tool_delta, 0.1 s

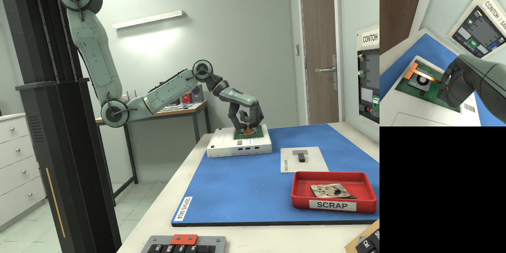R 178 225 948, 4 100 -2, 94 -4 -35, 0, tips 22 44 129, 25 65 131, 8 53 83, -14 49 73. Base. Camera 273, -3 19 98, 99 14 0

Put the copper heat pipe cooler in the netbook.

R500500500503500500500t500504498i500498498m500500500r500500500 B500500500
